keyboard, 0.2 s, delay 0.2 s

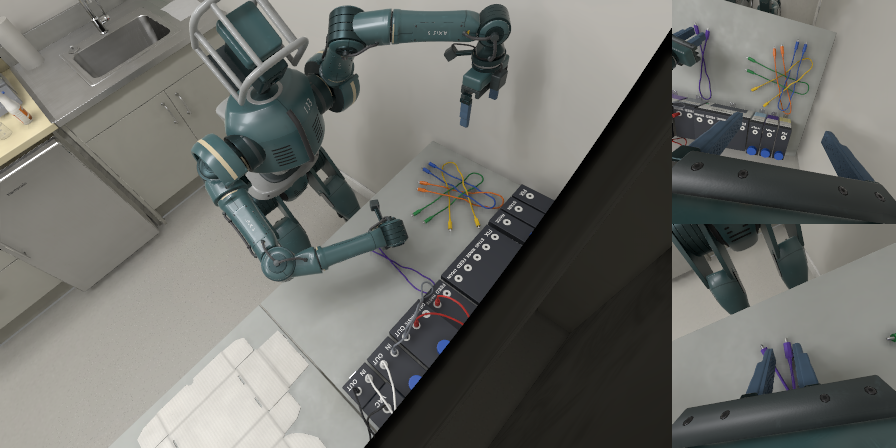R -72 984 595, -33 81 49, 83 1 55, 25. L 237 667 741, 0 100 0, 72 0 70, 110. Base. Camera 1039, -16 82 54, 98 19 0

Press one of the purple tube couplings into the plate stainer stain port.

R> a1 f17 w6 e1
